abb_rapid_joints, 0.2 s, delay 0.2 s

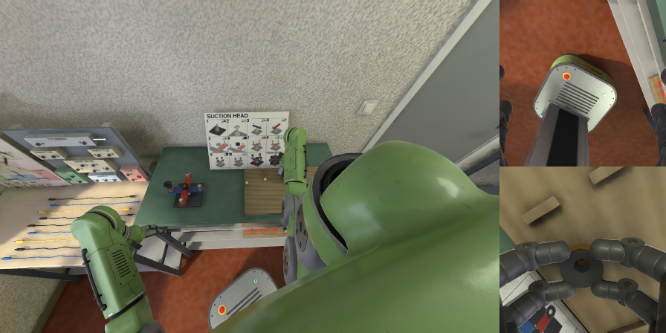R joints 42 -5 57 52 133 130 -28, 411 -494 31, 0 0 -100, -49 87 0, 14, tips 18 -16 130, 18 13 130, -18 14 130, -18 -14 130. L joints -1 -30 72 69 122 145 -118, 435 190 70, 0 0 -100, 48 -88 0, 126, tips 18 74 147, 18 -74 147, -18 -74 147, -18 74 147. Torso joints 755. Base. Head -35 52. Camera 94 -44 745, 51 -35 -79, -57 -82 0
T_ROB_R: MoveAbsJ [41.8,-5.5,57.1,52.0,132.6,130.3,-28.2], vmax, fine, tool0;
T_ROB_R: g_MoveTo 13.5;
T_ROB_R: Set_thumb [17.9,-16.3,129.8];
T_ROB_R: Set_index [18.4,13.3,130.2];
T_ROB_R: Set_middle [-18.4,14.1,130.2];
T_ROB_R: Set_ring [-18.4,-14.3,130.1];
T_ROB_L: MoveAbsJ [-1.1,-29.7,72.0,69.0,122.4,144.8,-117.8], vmax, fine, tool0;
T_ROB_L: g_MoveTo 126.1;
T_ROB_L: Set_thumb [18.4,74.0,146.6];
T_ROB_L: Set_index [18.4,-74.1,146.5];
T_ROB_L: Set_middle [-18.4,-74.1,146.5];
T_ROB_L: Set_ring [-18.4,74.1,146.5];
Set_torso [754.7];
Set_base [0.0,0.0,0.0];
Set_head [-34.9,51.6];

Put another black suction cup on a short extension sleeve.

T_ROB_R: MoveAbsJ [39.0,-9.4,63.9,52.3,128.7,136.1,-35.1], vmax, fine, tool0;
T_ROB_R: g_MoveTo 0.0;
T_ROB_R: Set_thumb [18.0,-15.0,129.3];
T_ROB_R: Set_index [18.4,10.3,128.2];
T_ROB_R: Set_middle [-18.4,10.8,128.8];
T_ROB_R: Set_ring [-18.4,-10.3,128.1];
T_ROB_L: MoveAbsJ [-1.1,-29.8,72.0,69.0,122.4,144.8,-117.9], vmax, fine, tool0;
